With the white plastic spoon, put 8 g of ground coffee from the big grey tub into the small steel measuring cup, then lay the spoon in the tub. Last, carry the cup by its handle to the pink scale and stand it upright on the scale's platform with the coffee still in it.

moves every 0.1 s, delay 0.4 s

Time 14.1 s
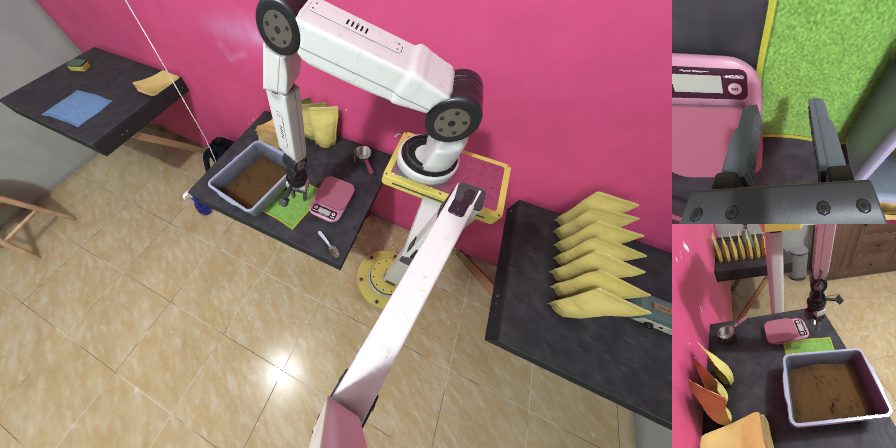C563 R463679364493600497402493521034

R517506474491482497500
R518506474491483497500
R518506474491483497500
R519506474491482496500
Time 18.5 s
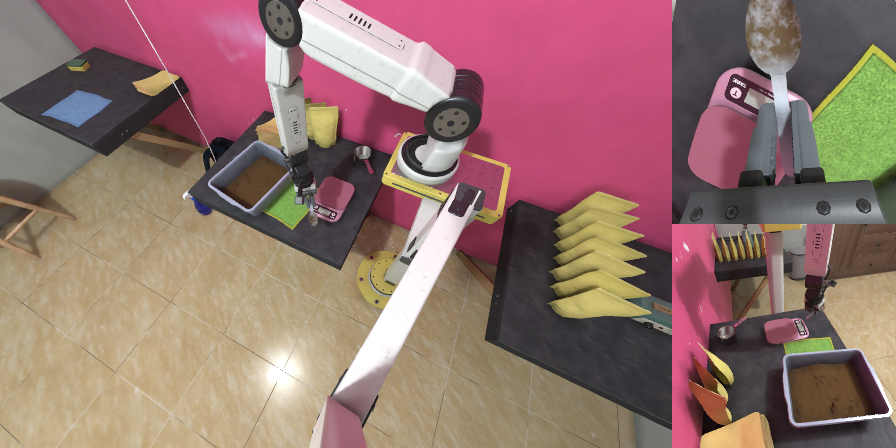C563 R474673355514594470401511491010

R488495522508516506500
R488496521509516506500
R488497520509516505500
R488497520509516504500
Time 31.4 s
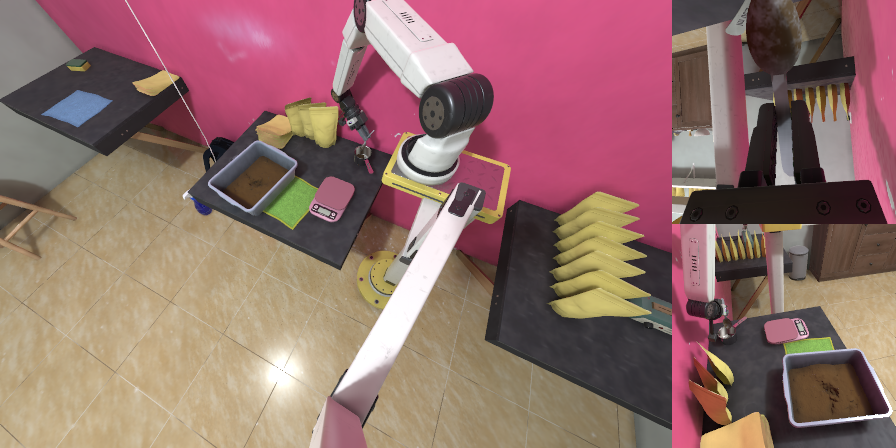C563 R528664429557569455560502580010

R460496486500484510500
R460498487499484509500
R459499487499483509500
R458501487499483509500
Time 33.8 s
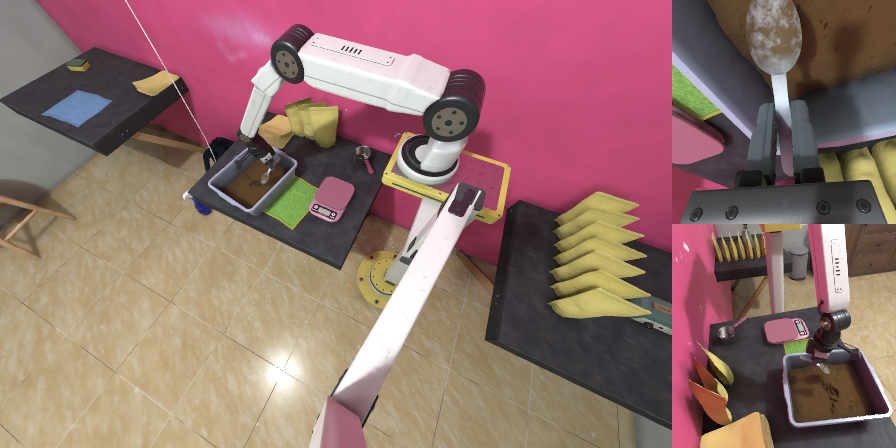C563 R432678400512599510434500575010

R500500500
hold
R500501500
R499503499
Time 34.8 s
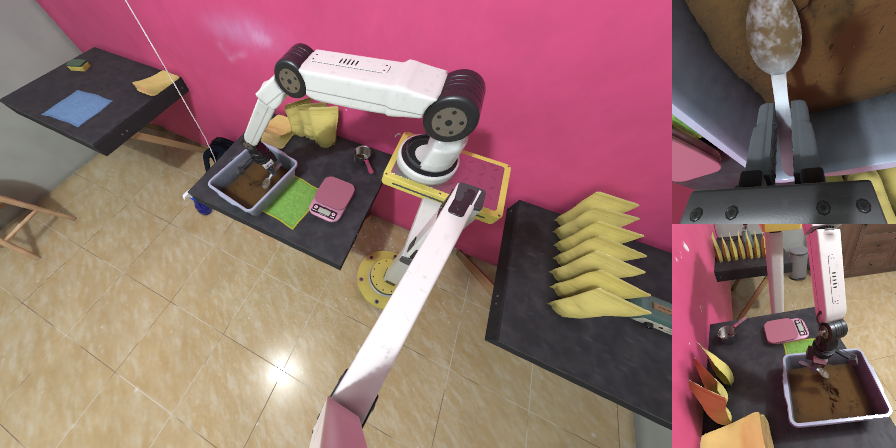C563 R432684399511599509434500575010

R489511491492500509500
R487506490495500506500
R486503488497500503500
R486502487498500502500
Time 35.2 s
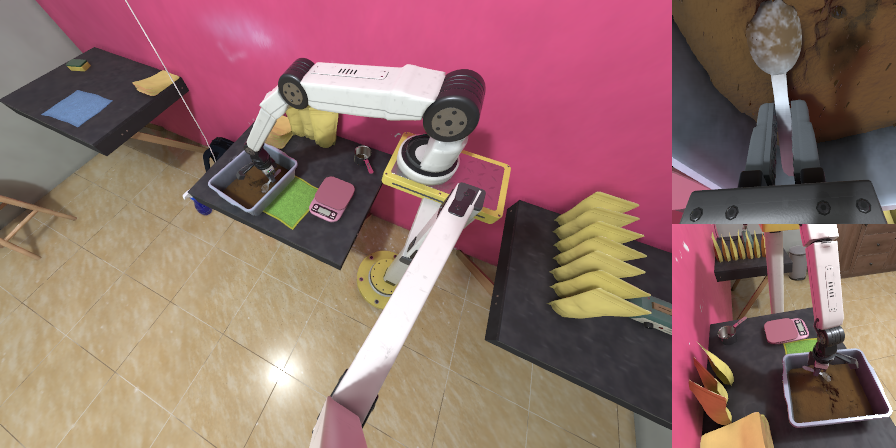C563 R429691397504600503434500575010

R490502491
R495501496
hold
hold
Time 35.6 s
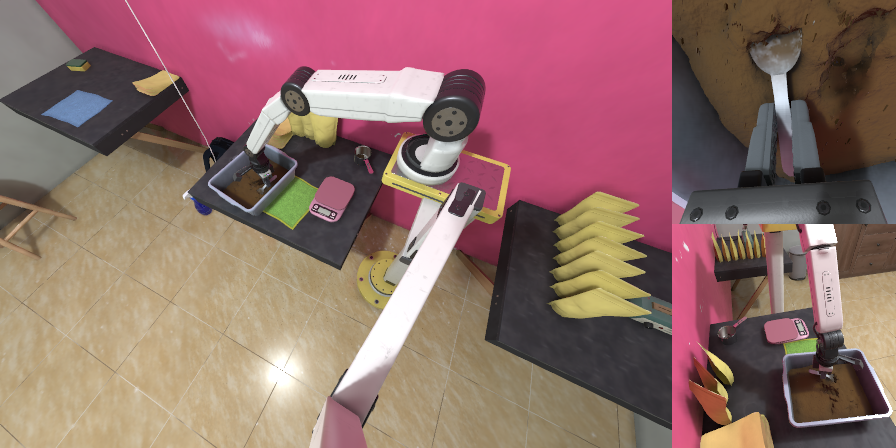C563 R423694392496600496434500575010

hold
R500500500
hold
hold
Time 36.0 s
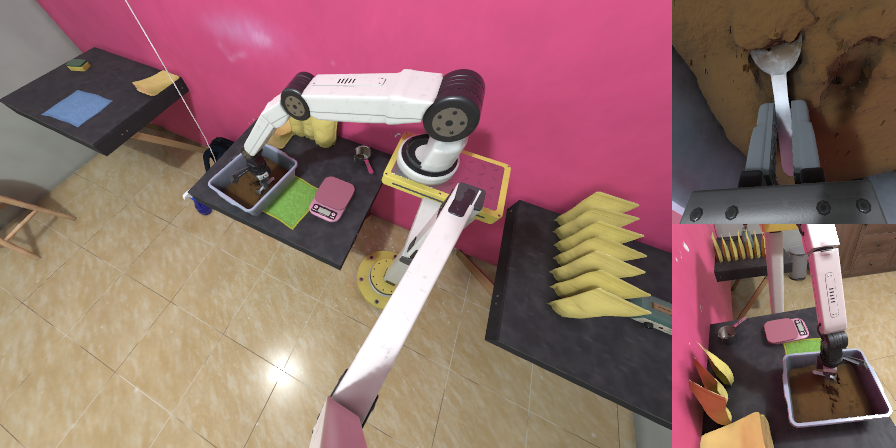C563 R421694390495600495434500575010

R495499495499500501500
R490496491498500502500
R492489493497500504500
R496481497496500505500
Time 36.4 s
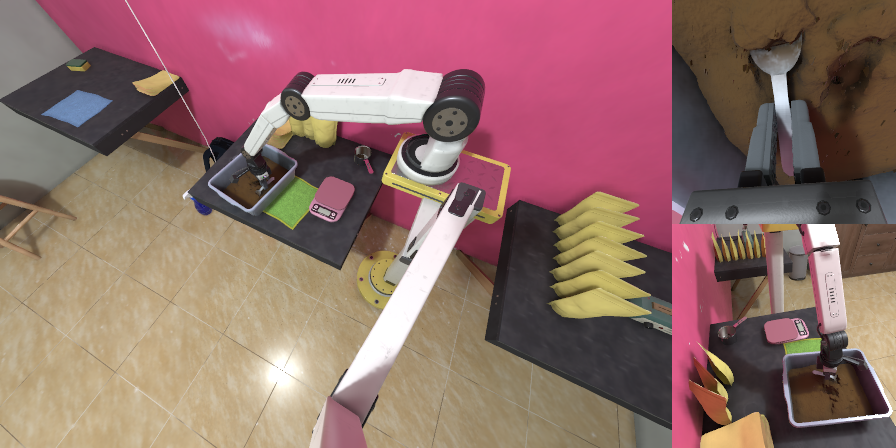C563 R421694390495600495434500575010

R499477498496503505500
R502477497497507504500
R505482495499513503500
R506487493502517502500
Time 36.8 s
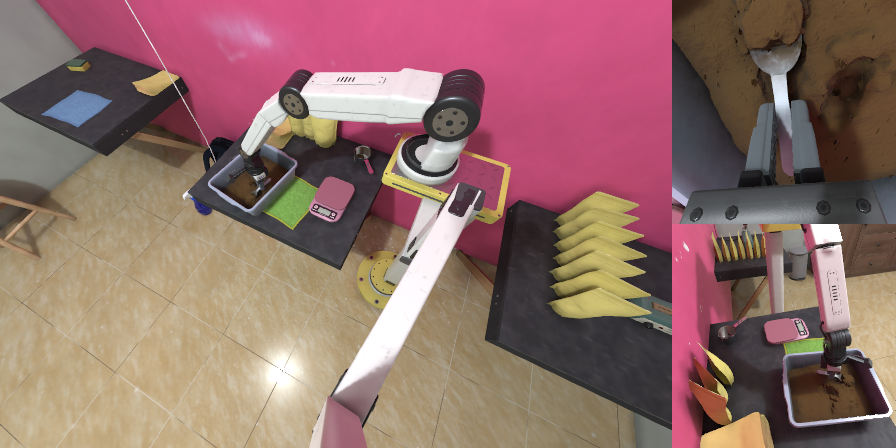C563 R418691388491599492434500575010

R507490491503518502500
R506491491503519502500
R506492491502519503500
R505493491502519504500
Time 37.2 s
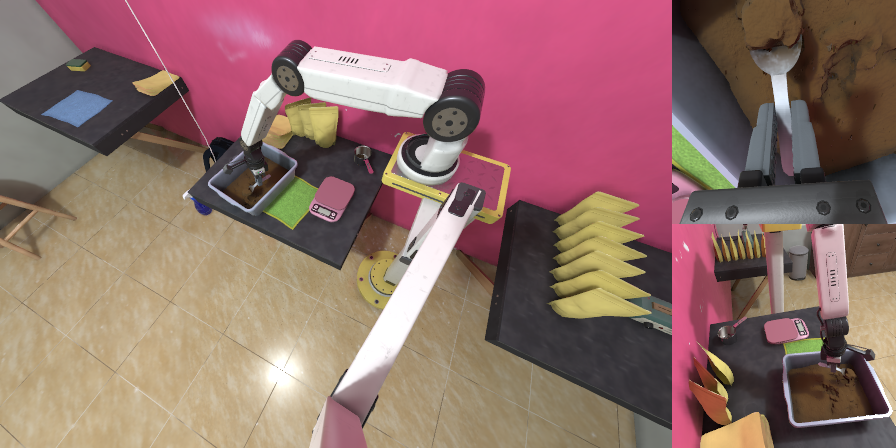C563 R420682386484598491445498584010

R505493491502518506500
R504494491501518507500
R503494491500518508500
R503495492499517508500
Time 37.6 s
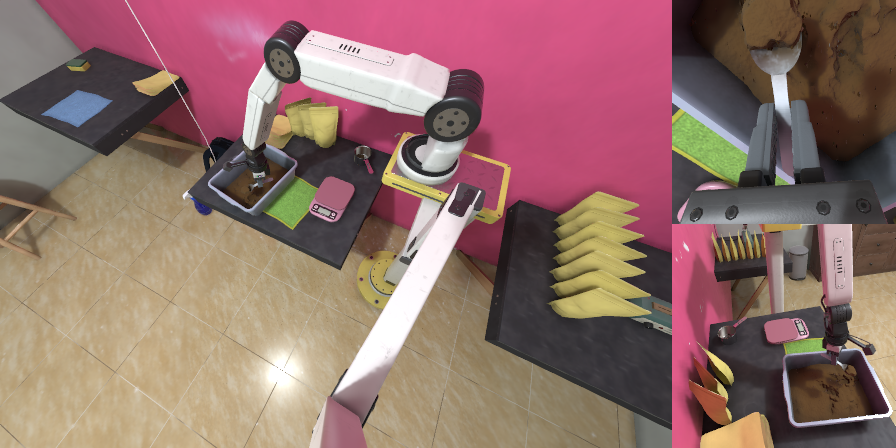C563 R422679382479598500470493595010

R503496492498517509500
R503496493497516510500
R507495495495516510500
R514496498495516509500
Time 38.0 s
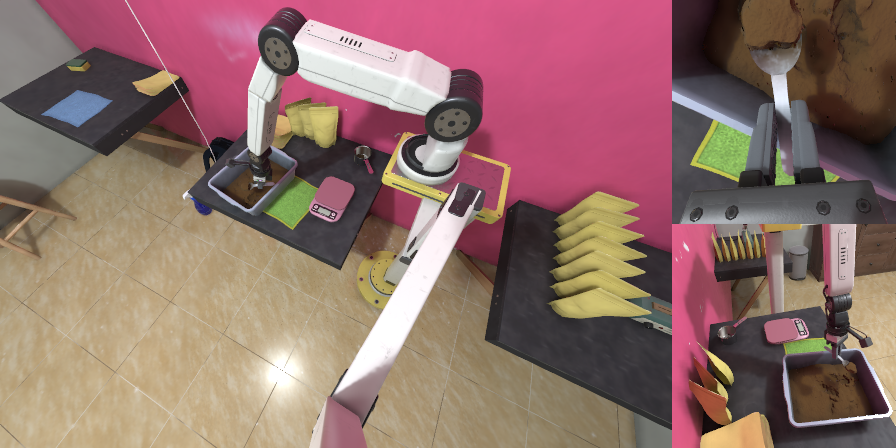C563 R424676378470595508497491600010

R528498507496514506500
R541499515498512503500
R548499519499510500500
R548500520500510499500
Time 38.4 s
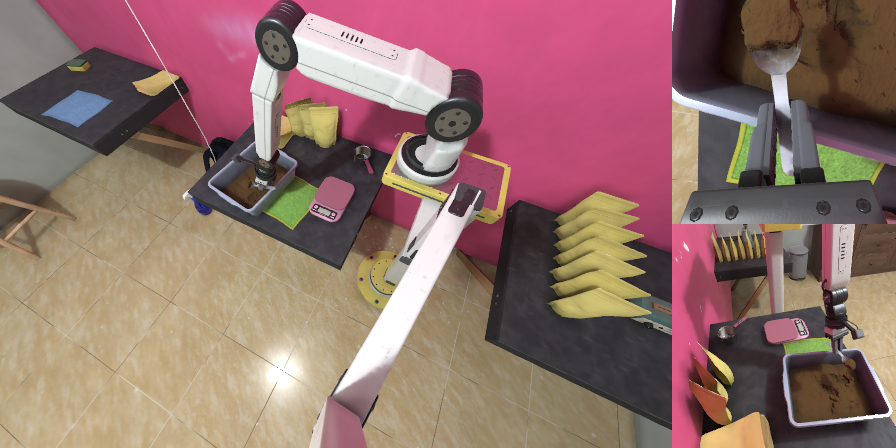C563 R426674376460591512522497598010

R548500520500510500500
R548500519500510500500
R548500519500511500500
R547501520501511500500
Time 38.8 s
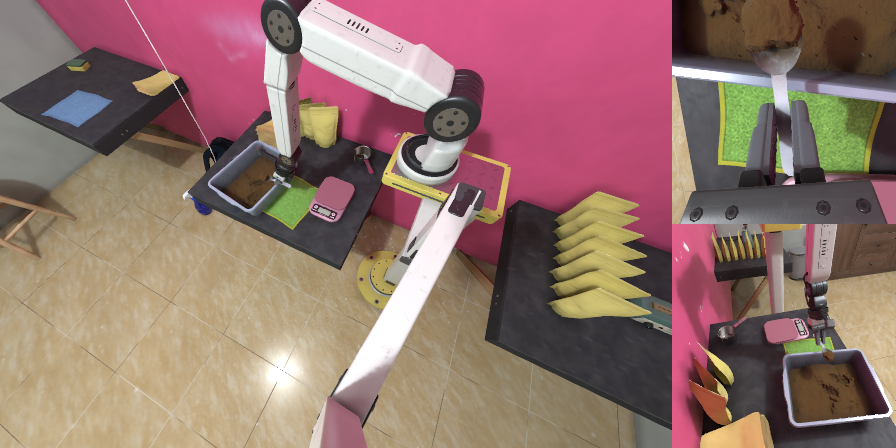C563 R443674382458590516538501593010

R546502520501511499500
R545502519500512499500
R545503519499512498500
R544504519498512498500
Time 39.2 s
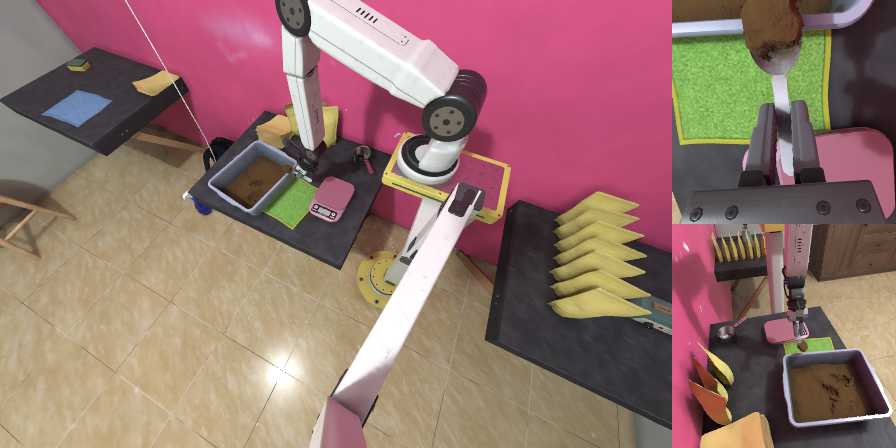C563 R464674390461589522552501586010

R542505518498513498500
R541505518497513497500
R541506518497513497500
R540507519497513497500
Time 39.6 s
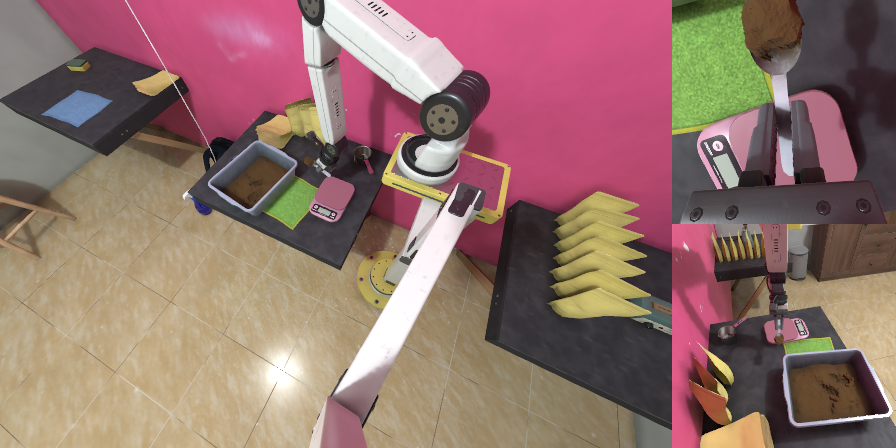C563 R483675399467590528566500576010

R540507519497513497500
R540506519498513498500
R540507517498514498500
R540507517498513498500
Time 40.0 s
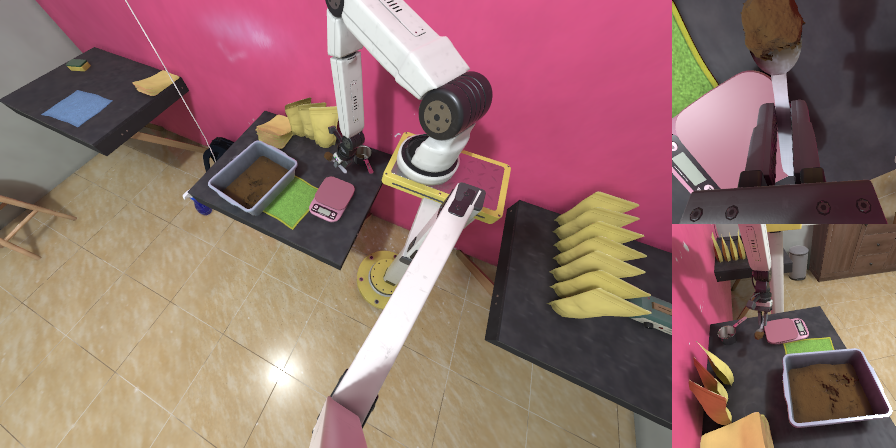C563 R500677406476592530579501562010

R539507517498513499500
R536506515498512499500
R527505511498509499500
R517503507499506499500
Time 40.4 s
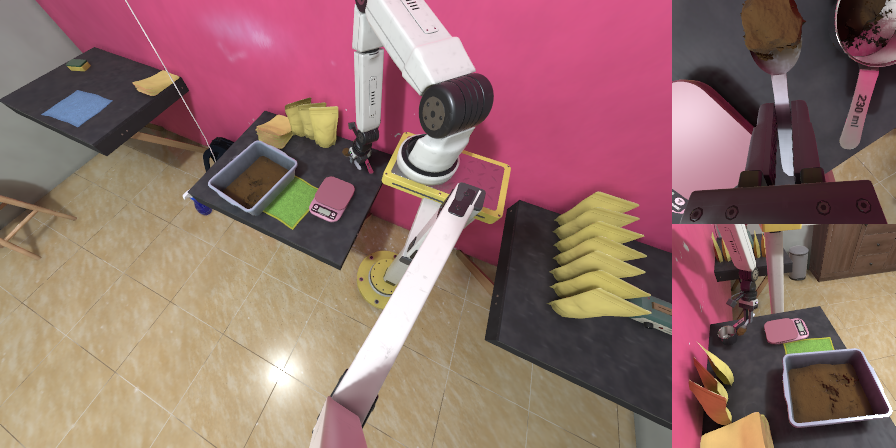C563 R517680414485594530589500545010

R508501503
R503500501
hold
hold
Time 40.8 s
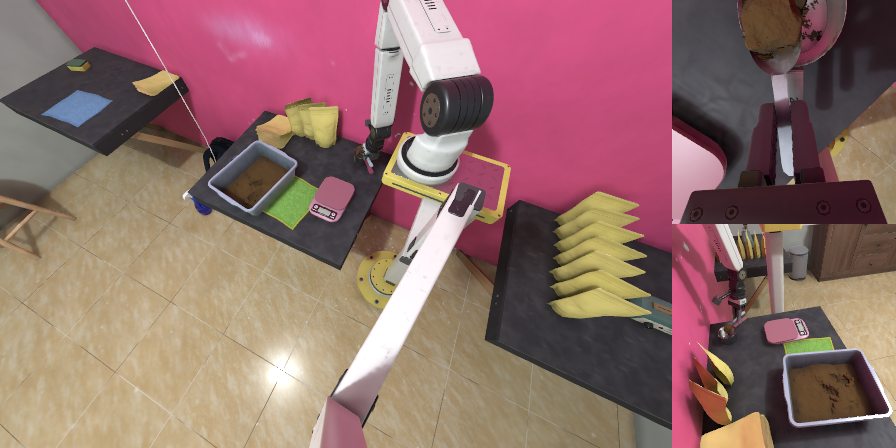C563 R531682420490595529595500531010

hold
hold
R500499500498499500500
R500498501496498499500
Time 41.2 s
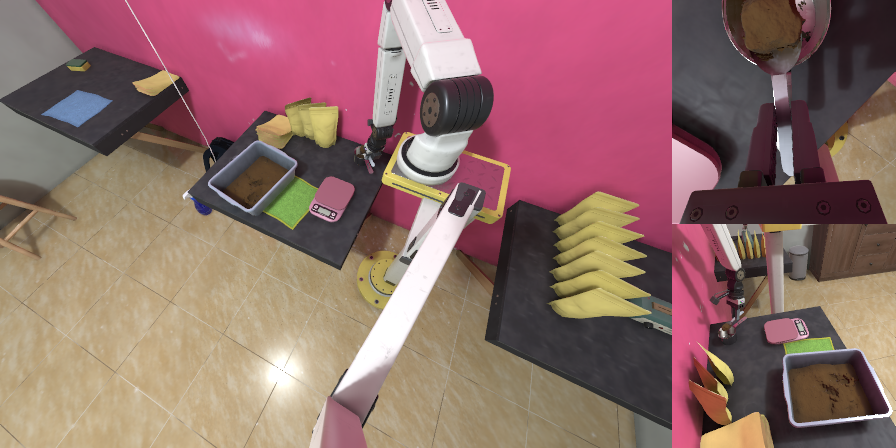C563 R532683420491595529595500530010

R501497502492496497500
R502496502488493496500
R503494503486492495500
R504493503485492494500
R503493504485492493500
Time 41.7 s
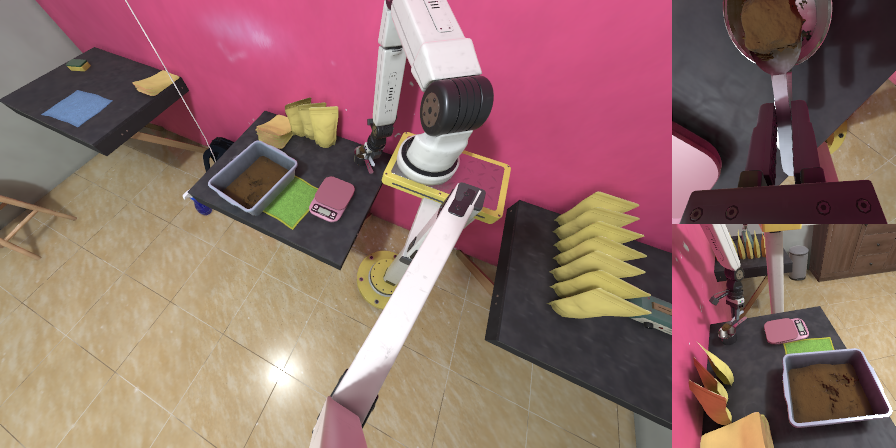C563 R532682420491596527595500531010

R503494505485492491500
R502494505486492491500
R501494505486492491500
R500494505486492491500
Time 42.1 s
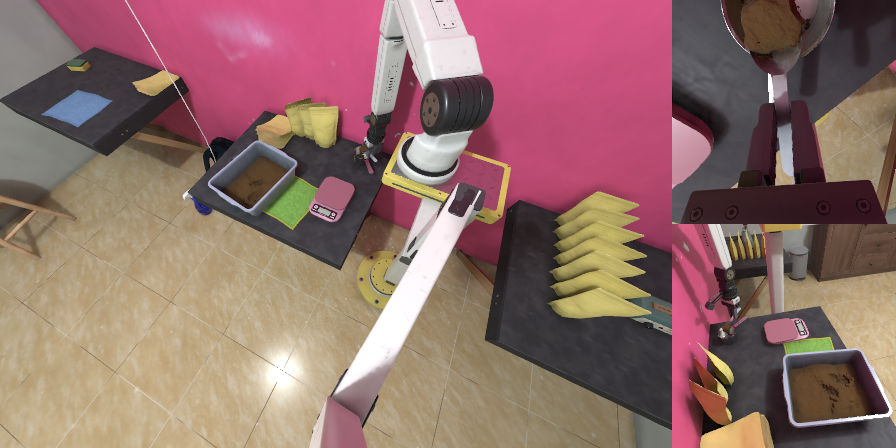C563 R533680421496600507591500541010

R500494505486492490500
R500495505487492489500
R500495506487492489500
R499495506487493490500
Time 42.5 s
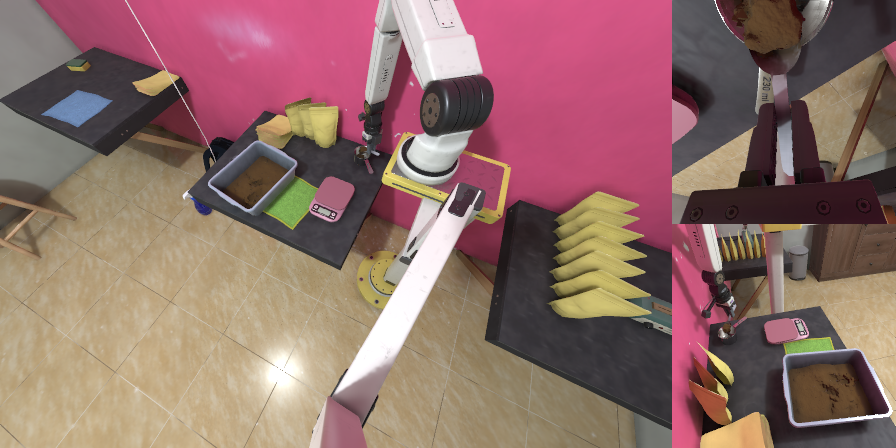C563 R534677424512598484585499553010

R499496506487493490500
R499496506487492489500
R498496507487492489500
R497497506488493489500
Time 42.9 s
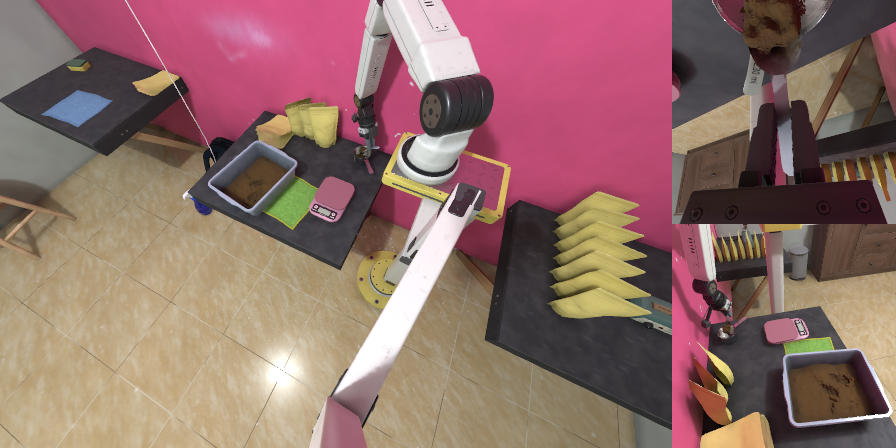C563 R534675426527591470579497562010

R497498505489493490500
R498499504492495493500
R499499503495497495500
hold
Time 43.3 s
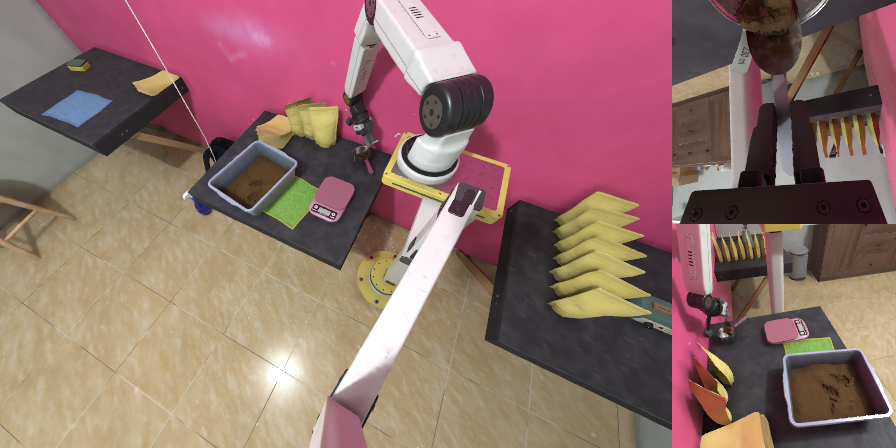C563 R534673429544579457571499570010

hold
R500500500
hold
hold
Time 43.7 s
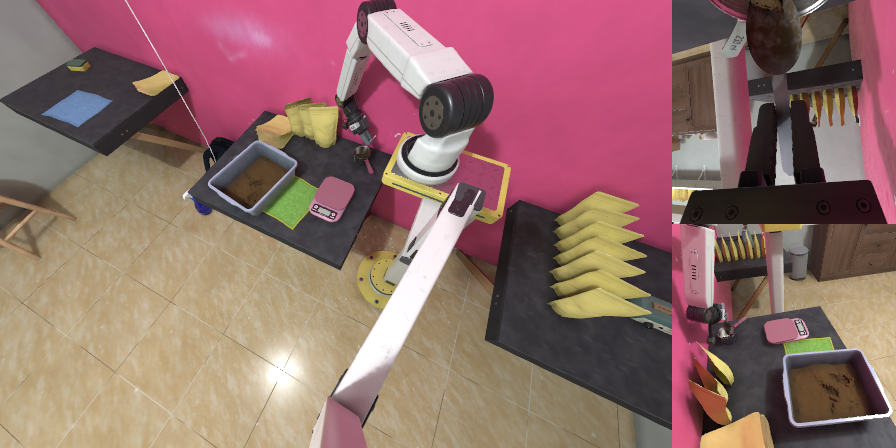C563 R533672430556567452566500576010

hold
hold
hold
hold
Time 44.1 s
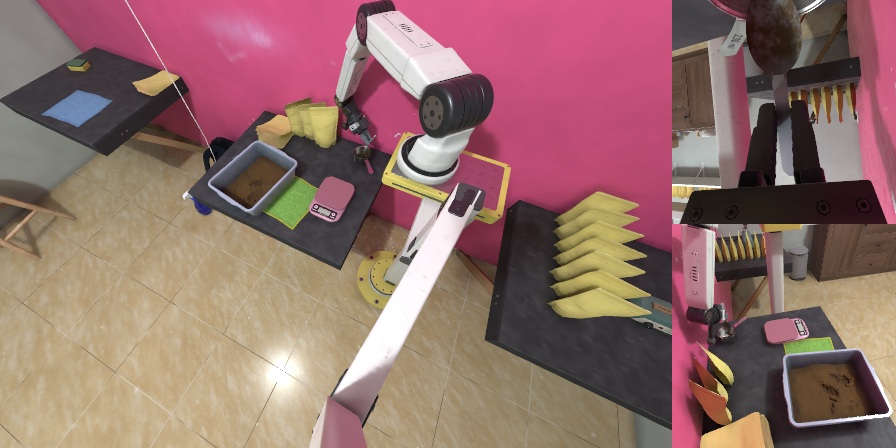C563 R533672431556567452565500576010

hold
R500493500
R498485500
R488478498502499502500
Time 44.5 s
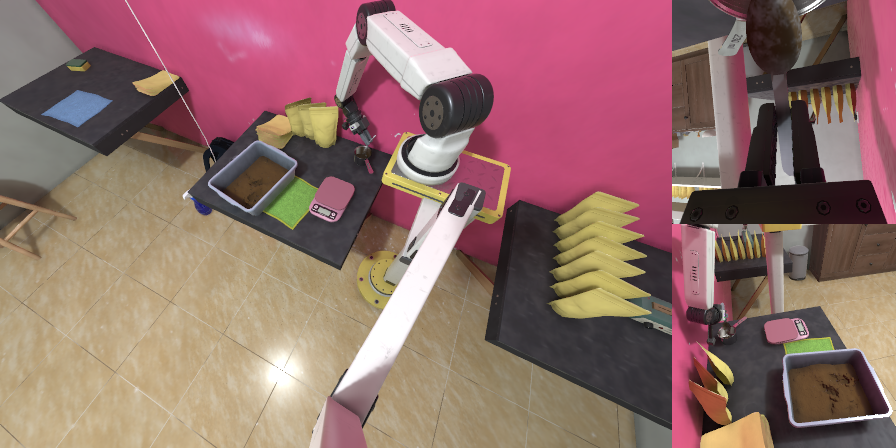C563 R533672431556567452565500576010

R476475495505498505500
R462483492508497508500
R452494490510496510500
R448500488511496511500
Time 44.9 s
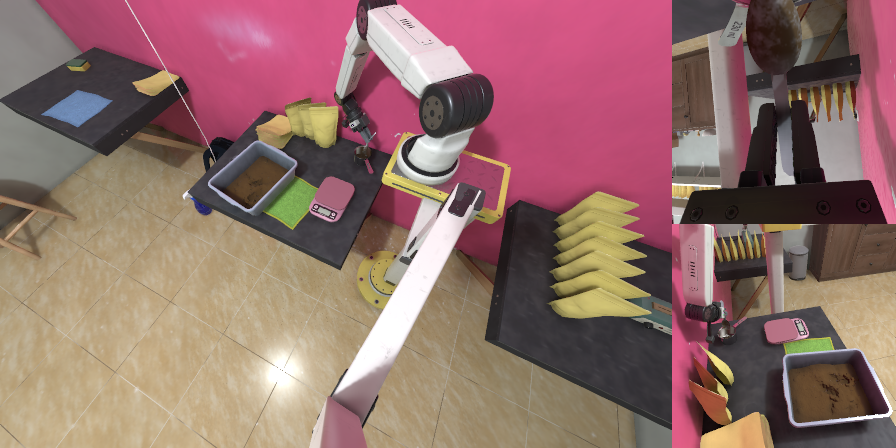C563 R532668431556567452565500576010

R448502486512496512500
R448503486512496512500
R448503486512497513500
R448503487511497514500
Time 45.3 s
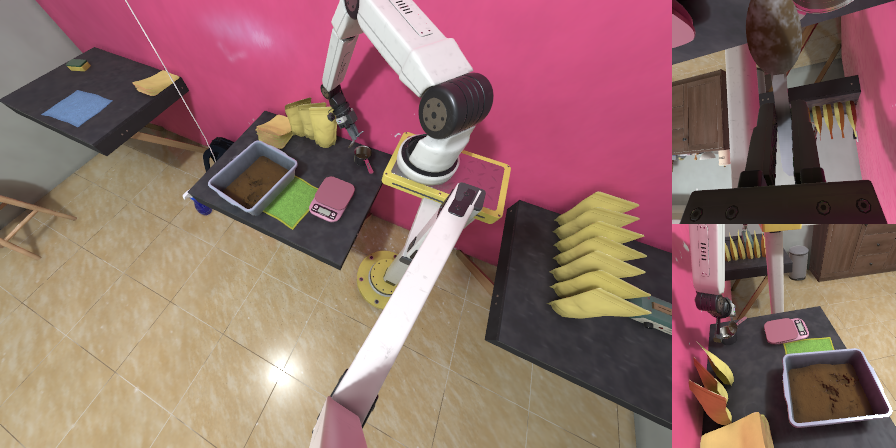C563 R515662427550579464561498579010

R447503489511497514500
R447504489511497515500
R447504489511497516500
R447505490511497516500
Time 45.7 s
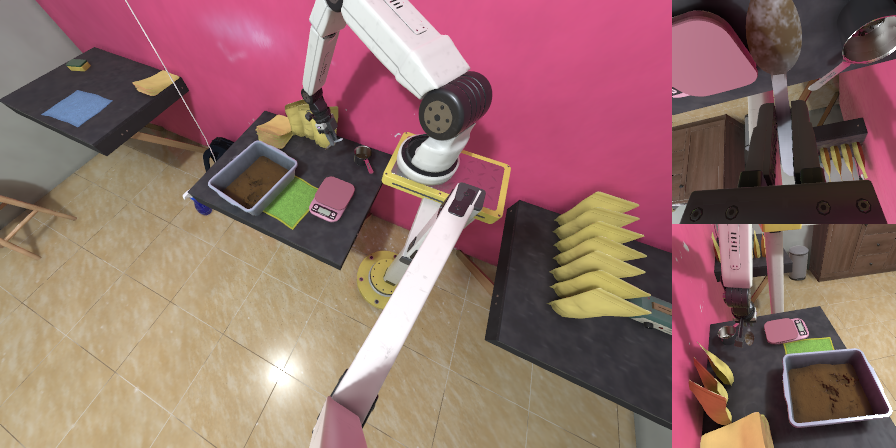C563 R493664421536592481558494581010

R447506490510497516500
R448506490509497517500
R448505491509498518500
R447506492508498518500
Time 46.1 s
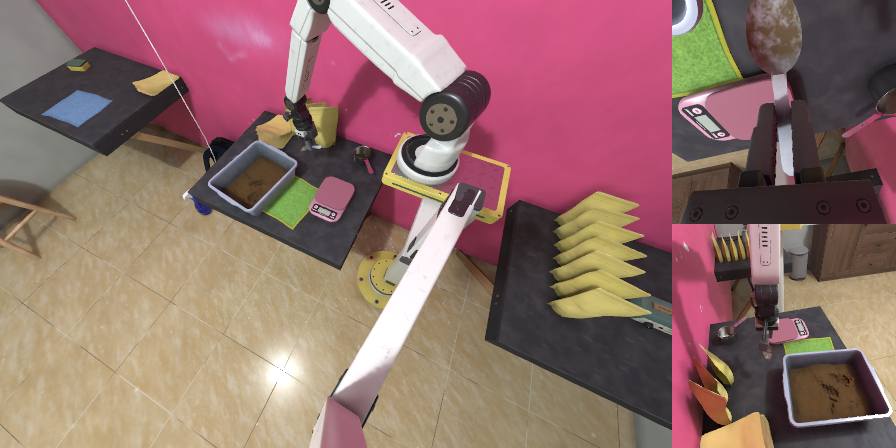C563 R470665416515599498555493583010

R449509492507497518500
R455517493506497516500
R465527495505498512500
R479534497503499507500
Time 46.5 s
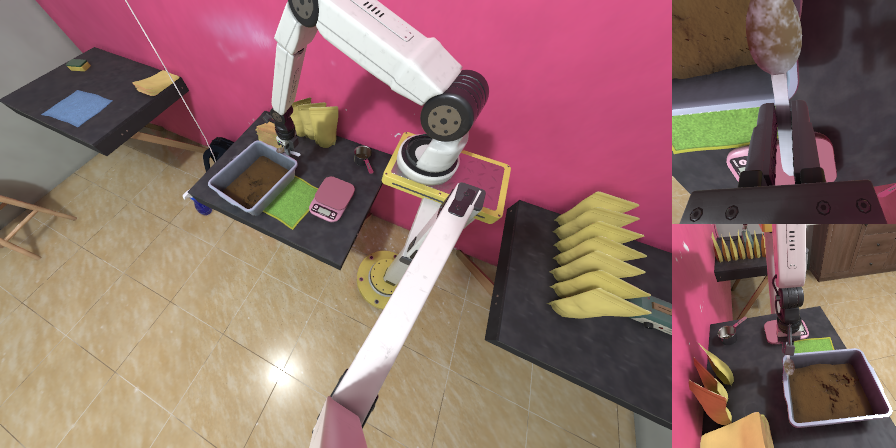C563 R448668412490599512554495584010

R492537499
R499538499500500501500
R500536500500500501500
R500530500
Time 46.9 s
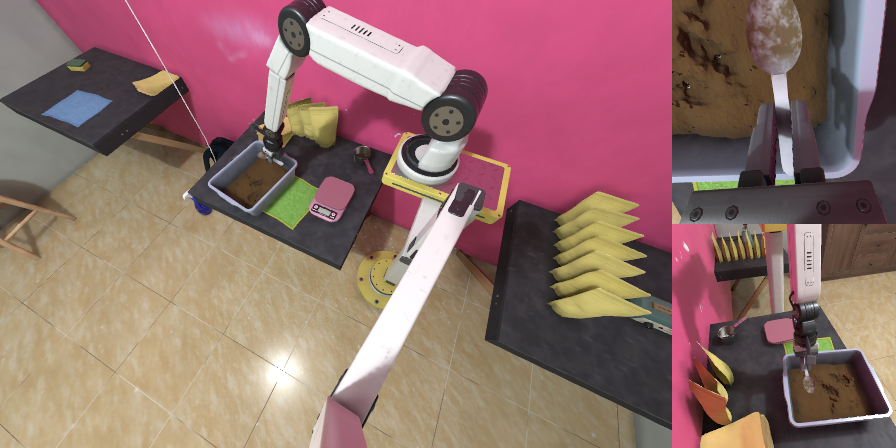C563 R431676410470594519551499586010

R501522501
R501513500
R501507500
R500503500
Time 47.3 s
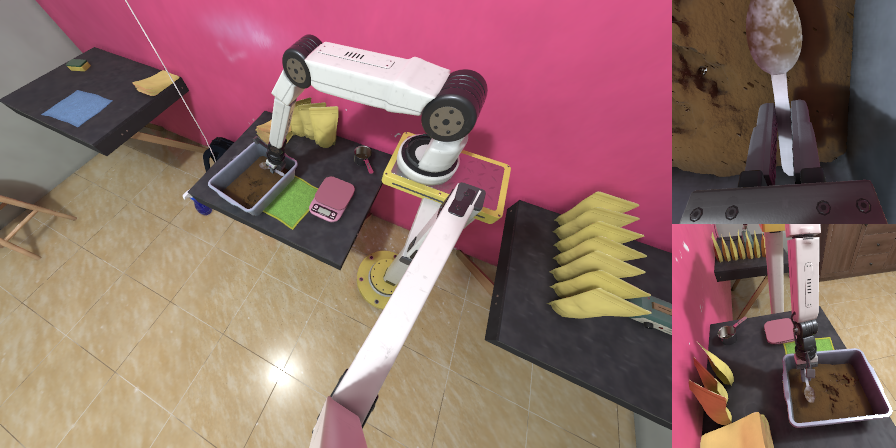C563 R429693409468593519551500586010

hold
hold
hold
hold
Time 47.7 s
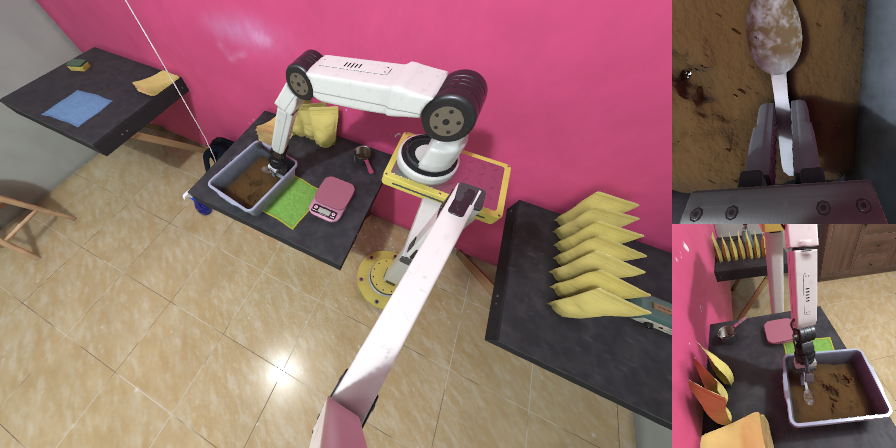C563 R430697409468593519551500586010

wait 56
R500500500500500500530
hold
hold
hold
R500498500
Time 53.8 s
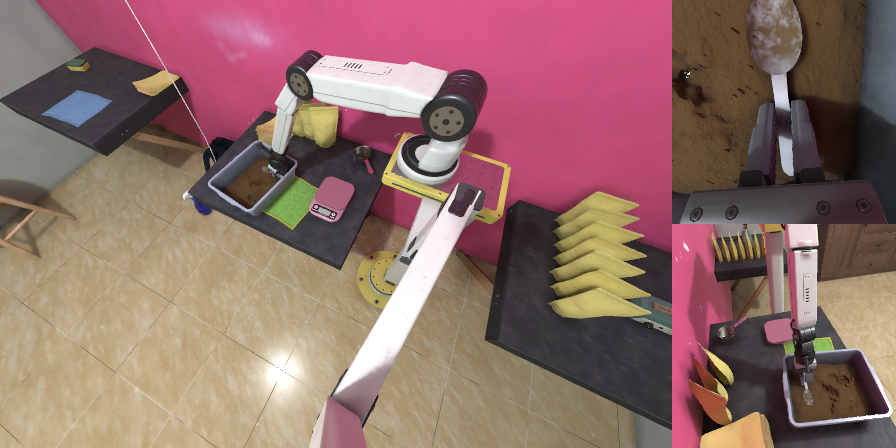C563 R430697409468593519551500586010

R500492500
R500483500
R500470500
R503460500
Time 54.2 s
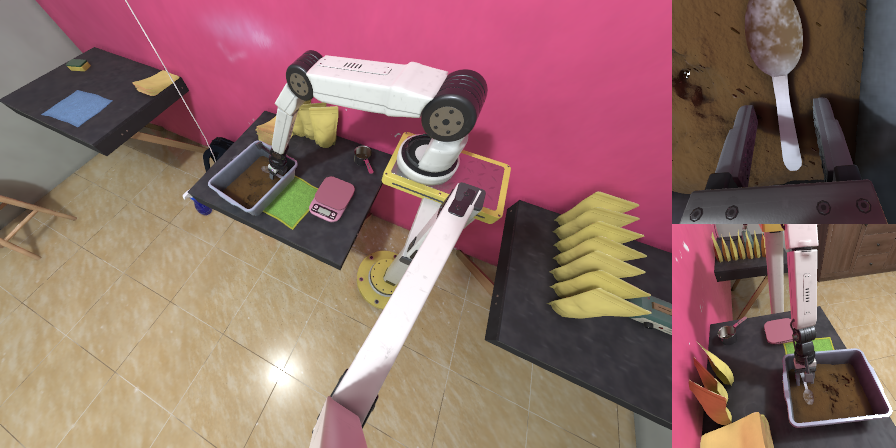C563 R430697409468593519551500586040

R511457501499502499500
R524463501498505497500
R540478501496508496500
R551493502495510495500
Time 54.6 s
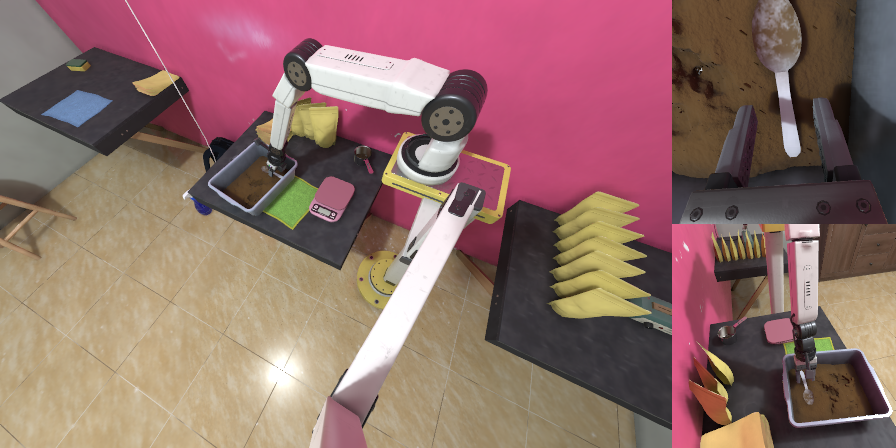C563 R430690409468593519551500586040

R552500502495511495500
R551501502495511495500
R553502502495511495500
R555502503496511495500
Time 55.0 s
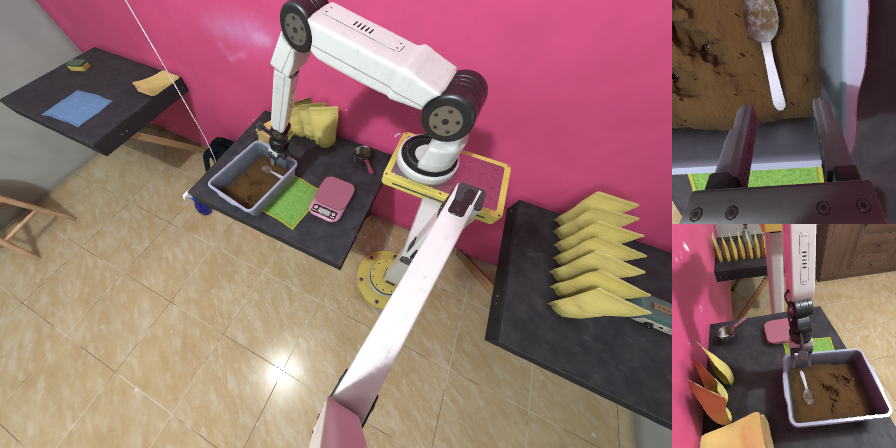C563 R439675410472594518557501582040

R556502504496512495500
R556501506496513495500
R556501507496513495500
R557502506496512496500
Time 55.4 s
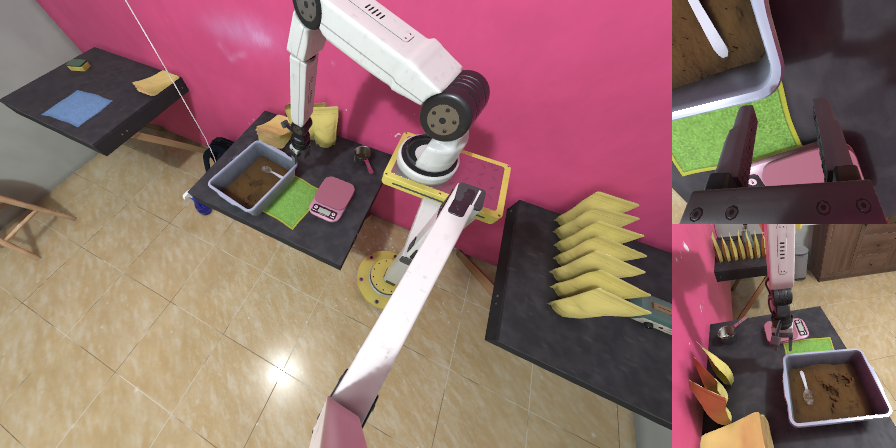C563 R462675411481597514569503572040

R557502505496512496500
R556501505496513496500
R556501504496513497500
R556501501496512497500
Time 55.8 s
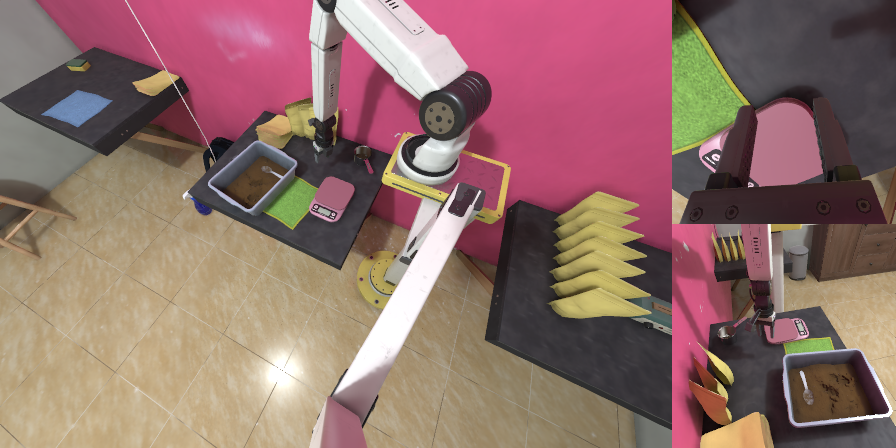C563 R486676413490599511581502558040

R554501498496512498500
R550501497496511498500
R538501497497508499500
R525501497498505499500
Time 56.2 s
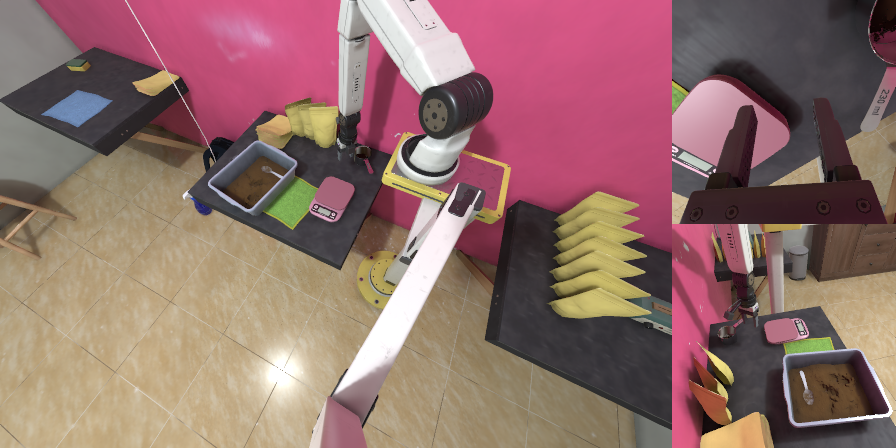C563 R510676415497600506591501542040

R512500498499503499500
R504500499
hold
hold
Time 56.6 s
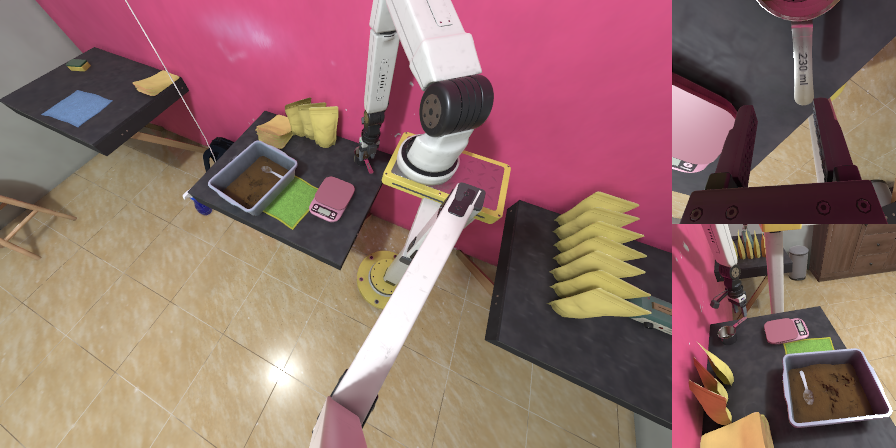C563 R530677414499600501596500528040

hold
hold
hold
hold
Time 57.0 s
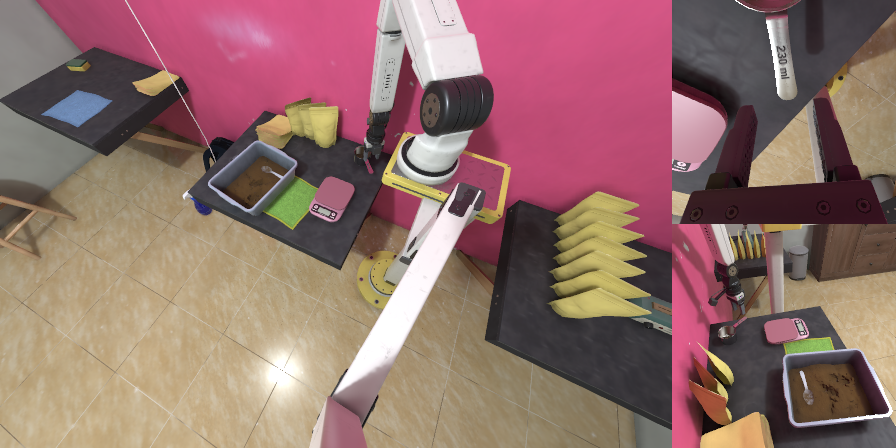C563 R533677413500600500597500525040

hold
hold
hold
hold
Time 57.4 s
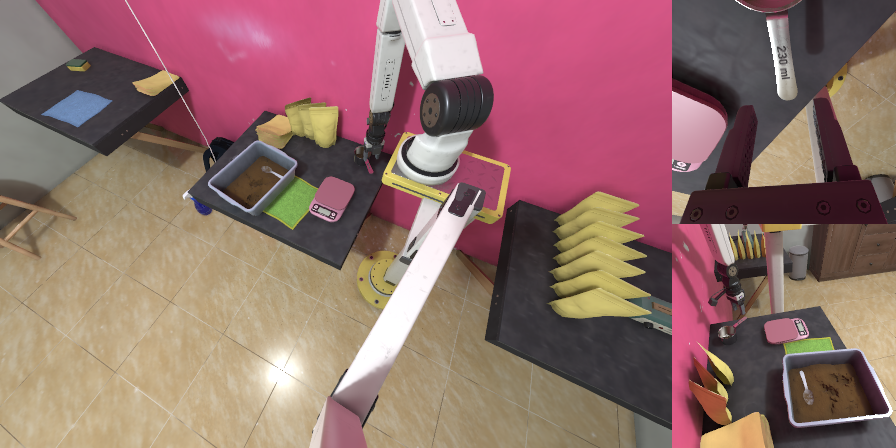C563 R533677413500600500597500525040

hold
hold
hold
hold
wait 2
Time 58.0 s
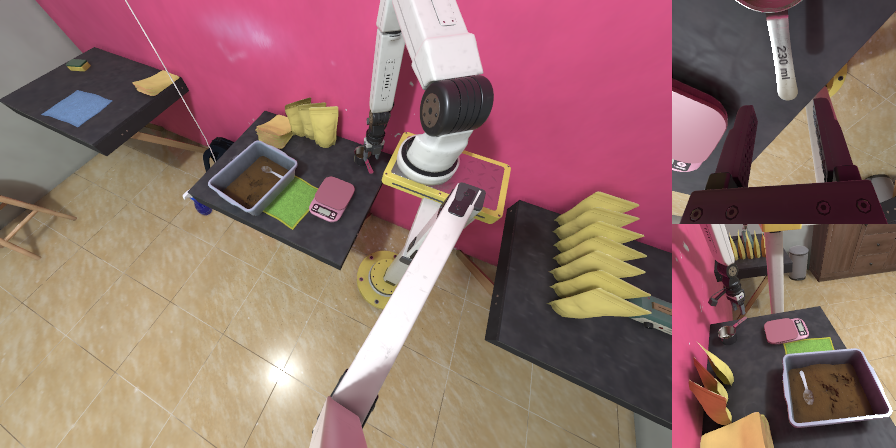C563 R533677413500600500597500525040

hold
hold
hold
hold
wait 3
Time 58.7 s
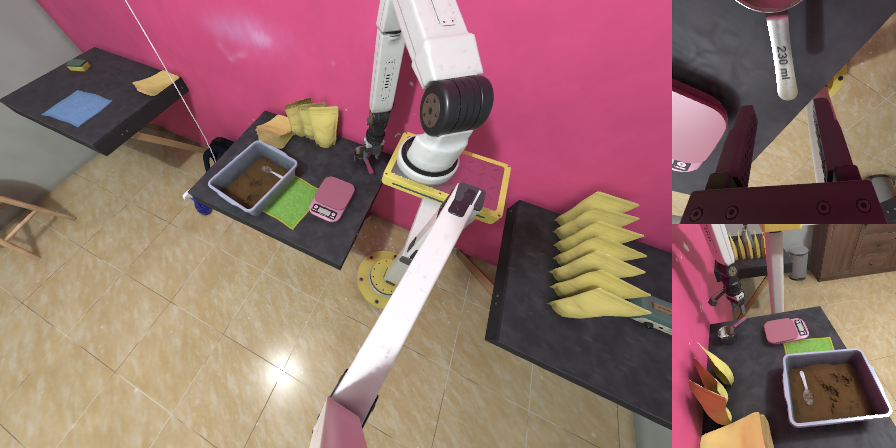C563 R533677413500600500597500525040

hold
hold
hold
hold
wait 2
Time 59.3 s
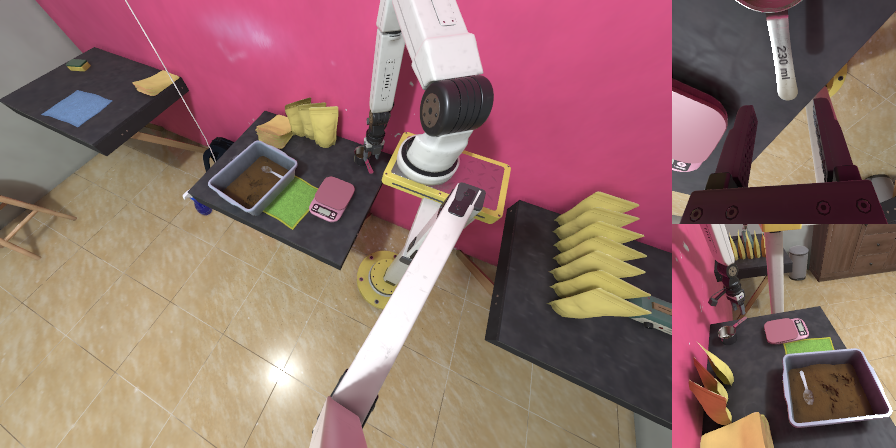C563 R533677413500600500597500525040

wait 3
R500505503
R499512506
R498523511
R498531513
